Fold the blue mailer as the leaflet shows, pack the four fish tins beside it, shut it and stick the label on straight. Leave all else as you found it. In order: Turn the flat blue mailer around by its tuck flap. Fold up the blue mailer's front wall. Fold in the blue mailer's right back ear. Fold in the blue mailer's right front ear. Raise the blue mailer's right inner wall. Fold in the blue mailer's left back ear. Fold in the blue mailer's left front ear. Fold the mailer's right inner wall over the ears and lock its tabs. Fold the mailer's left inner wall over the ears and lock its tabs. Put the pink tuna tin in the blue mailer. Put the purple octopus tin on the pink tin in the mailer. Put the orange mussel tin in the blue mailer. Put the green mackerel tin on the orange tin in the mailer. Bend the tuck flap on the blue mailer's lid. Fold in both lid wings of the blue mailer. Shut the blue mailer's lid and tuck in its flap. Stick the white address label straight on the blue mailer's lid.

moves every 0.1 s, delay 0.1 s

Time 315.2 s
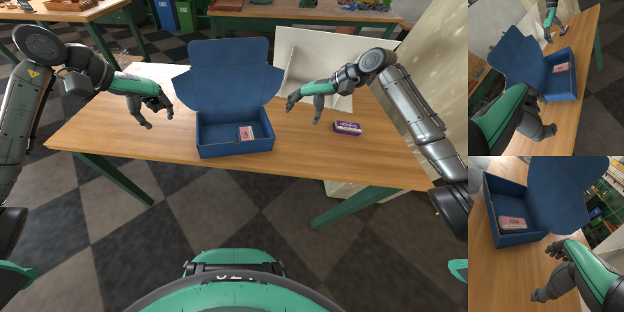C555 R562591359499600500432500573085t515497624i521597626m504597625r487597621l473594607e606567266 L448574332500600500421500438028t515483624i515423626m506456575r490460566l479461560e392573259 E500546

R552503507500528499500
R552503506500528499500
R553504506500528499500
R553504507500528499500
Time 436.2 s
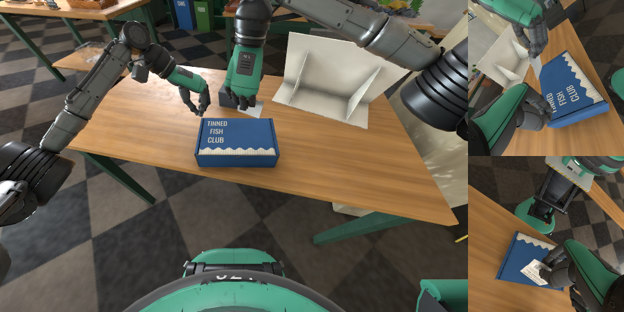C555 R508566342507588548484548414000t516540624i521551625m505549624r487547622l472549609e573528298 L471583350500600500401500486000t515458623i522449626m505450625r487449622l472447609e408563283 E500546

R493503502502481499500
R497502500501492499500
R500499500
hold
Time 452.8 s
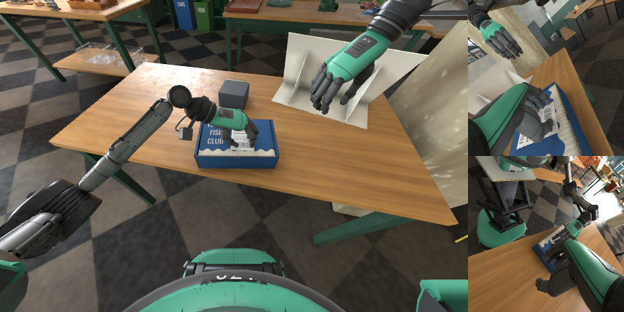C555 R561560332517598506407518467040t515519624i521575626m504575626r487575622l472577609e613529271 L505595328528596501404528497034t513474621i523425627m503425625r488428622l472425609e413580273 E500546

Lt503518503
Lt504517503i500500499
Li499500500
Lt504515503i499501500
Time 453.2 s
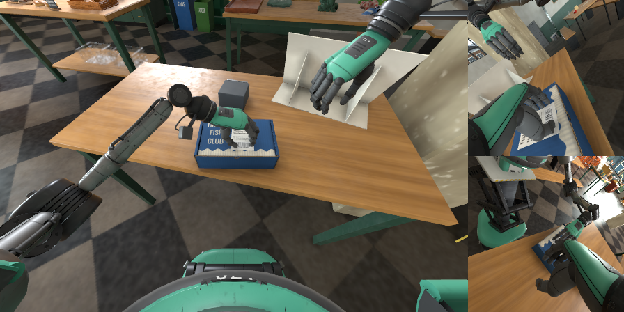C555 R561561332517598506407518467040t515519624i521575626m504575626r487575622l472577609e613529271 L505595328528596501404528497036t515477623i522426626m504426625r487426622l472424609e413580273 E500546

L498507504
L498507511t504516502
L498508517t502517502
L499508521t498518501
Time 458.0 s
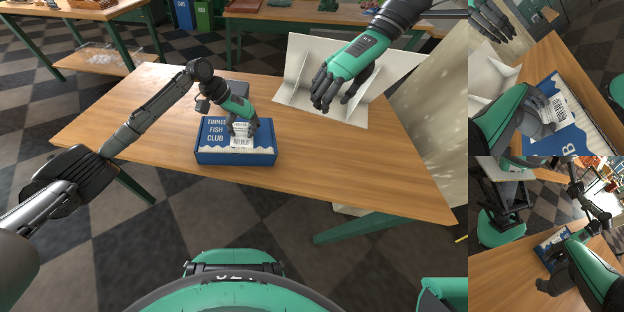C555 R561560332517598506407518467040t515519624i521575626m504575626r487575622l472577609e614528271 L505596339502600501400502504039t515480624i521426626m504426625r487426622l472424609e424569287 E500546

L500496500
L500489497
L499488483
L497493470
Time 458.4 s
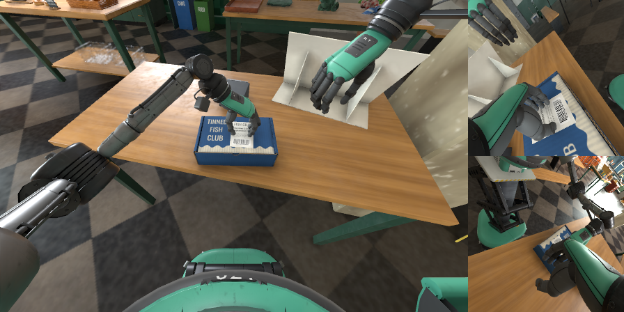C555 R561560332517598506407518467040t515519624i521575626m504575626r487575622l472577609e613528271 L505592337502600500400502504039t515480624i521426626m504426625r487426622l472424609e423569286 E500546

L497502474
L499506489
L500510499
L500511501
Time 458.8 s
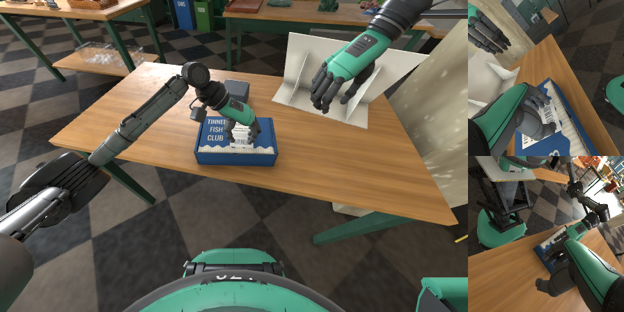C555 R561560332517598506407518467040t515519624i521575626m504575626r487575622l472577609e614528271 L505594331502600501400502504039t515480624i521426626m504426625r487426622l472424609e419572283 E500546

L500507500
hold
L500502499
hold
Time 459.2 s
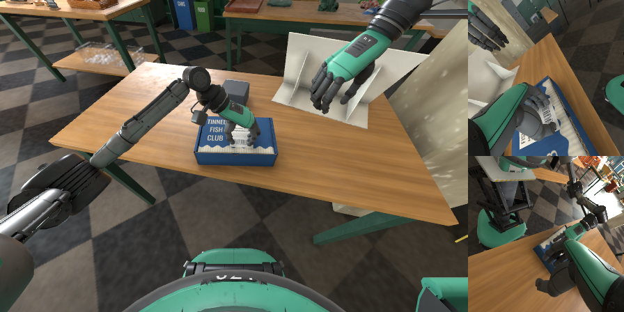C555 R561560332517598506407518467040t515519624i521575626m504575626r487575622l472577609e614528271 L505596331502600500400502504039t515480624i521426626m504426625r487426622l472424609e419572283 E500546

hold
R503501494500508502500t500495500i500505500m500505500r500505500l500506500 L498482499t501506500i500495500m500495500r500495499l500495500
R505502488500515505500t500489500i500511500m500510500r500511500l500511500 L495463499500499500500t501514500i500489500m500490500r500489499l500489500
R508502484501520506500t500486500i500514500m500513500r500514500l501511500 L482456497500494499500t500516500i500485500m500486500r500485500l500487500
R508502484501520506500 L467467494500489498500t500511500l500491499
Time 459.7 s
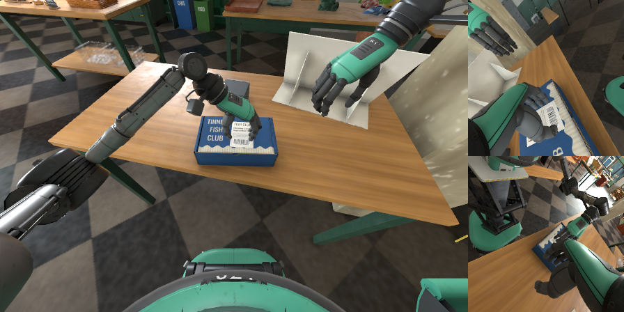C555 R562561328512599504402513483060t515510625i521585626m504584626r487585622l472587609e618529263 L502585330502600501400502501061t515492625i521416626m504416625r487415622l472412609e417569284 E500546

R507502484501520505500l501502499 L454478492501485497500t500504500r500495500
R505501484500520505500l500503499 L449485492501484497500l500499500
R506502484500520506500 L448488492500484498500
R507502485501520506500l500501500 L449488491500484498500
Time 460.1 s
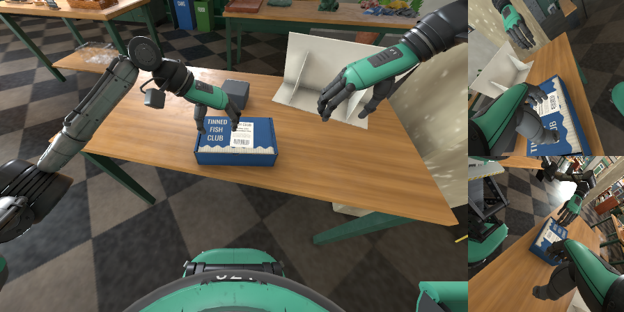C555 R565562322506600503401506511069t515505624i521589626m504589626r487590622l473592608e625531250 L483578327505600503402506480070t515496625i521411626m504411625r487410622l472409609e401568274 E500546

R508503484501520506500l499500500 L450488491500483498500
R508503484501520506500 L449488491501483498500e459483459
R507503484501520505500 L449489492500483498500
R507502484501520505500l500502499 L448488492500484498500
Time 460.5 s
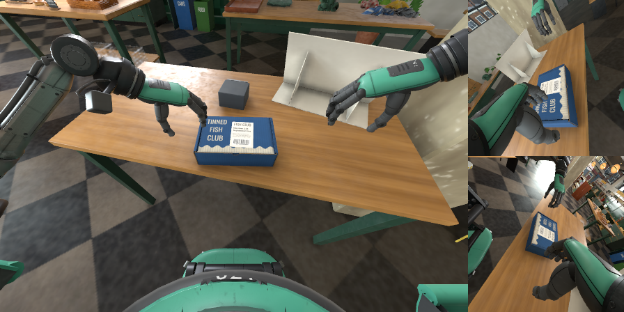C555 R567563316499600504408498538070t515504624i521589626m504589626r487590622l472589609e628531234 L463573324508600506410509458070t515496625i521411626m504411625r487410622l472408608e385562257 E500546

R507502484500520506500l500502499 L448489492500484497500
R507502485500518506500 L449489492501484498500
R504502490500512503500 L457490492501486499500e480464455
L466491493500489499500e494496470
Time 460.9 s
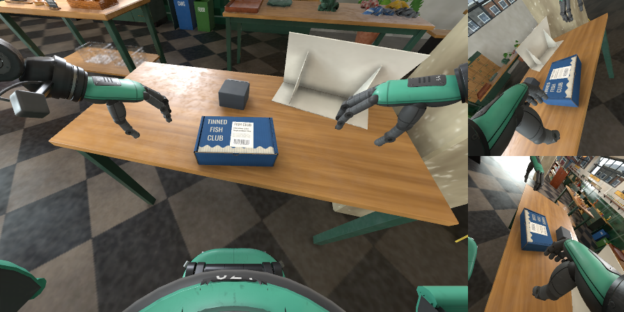C555 R570564311493600505420491559070t515504624i521589626m504589626r487590622l473588610e628530221 L443568321509599509421513439070t515496625i521411626m504411625r487410622l472408608e373547238 E500546

R500500500 L470493495500490498500e505529481
L477496498499492499500e507530489
L488499499e504515496
Le501502501
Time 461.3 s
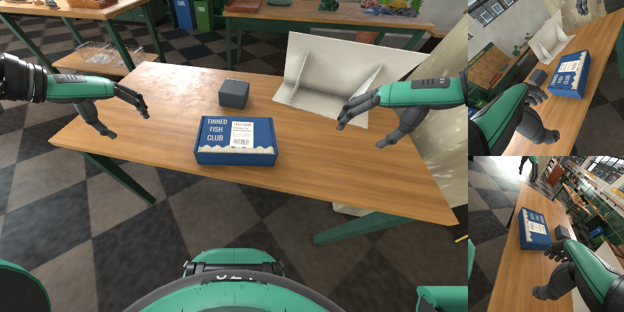C555 R570564311493600505420491559070t515504624i521589626m504589626r487590622l473588610e628530220 L435566319510599510428514432070t515496625i521411626m504411625r487410622l472408608e375556232 E500546

hold
hold
L499500500
R500500500
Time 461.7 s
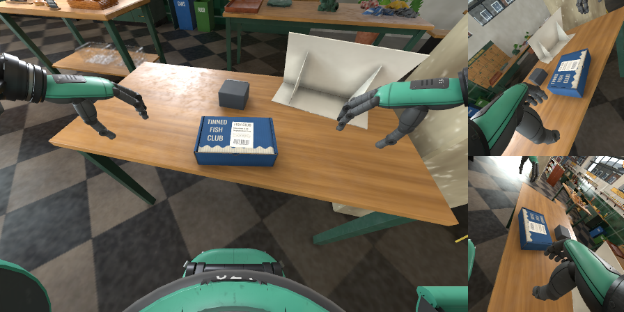C555 R570564311493600505420492559070t515504624i521589626m504589626r487590622l473588610e628530220 L435567319510599509428514432070t515496625i521411626m504411625r487410622l472408608e375556232 E500546

hold
hold
hold
hold
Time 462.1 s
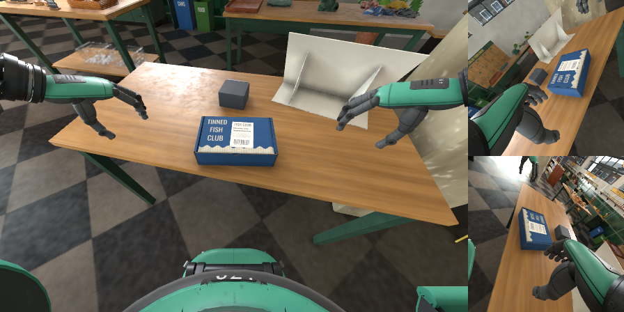C555 R570564311493600505420492559070t515504624i521589626m504589626r487590622l473588610e628530220 L435567319510599509428514432070t515496625i521411626m504411625r487410622l472408608e375556232 E500546

hold
hold
hold
hold
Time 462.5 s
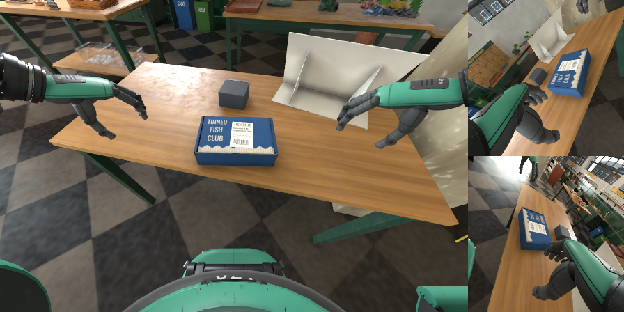C555 R570564311493600505420492559070t515504624i521589626m504589626r487590622l473588610e628530220 L435567319510599509428514432070t515496625i521411626m504411625r487410622l472408608e375556232 E500546

done
